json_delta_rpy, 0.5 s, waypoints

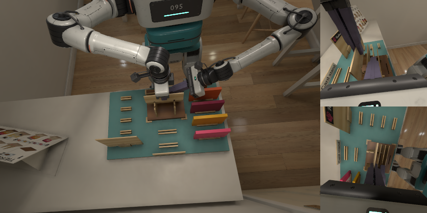R 431 -97 184, 0 1 -100, -100 6 0, 3. L 390 -78 138, -4 -86 -51, -100 5 -1, 0. Base. Camera 761 -97 888, -38 -3 -93, 12 99 -8

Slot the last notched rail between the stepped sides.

{"right": {"position": {"x": 3.1, "y": -0.6, "z": -23.6}, "rotation": {"roll": -0.5, "pitch": -0.2, "yaw": 0.0}, "grip": 0.00}, "left": {"position": {"x": -1.5, "y": 1.1, "z": -9.5}, "rotation": {"roll": 1.3, "pitch": 0.5, "yaw": -0.2}}, "base": {"forward": -0.1, "left": 0.0, "turn_left": 0.0}}
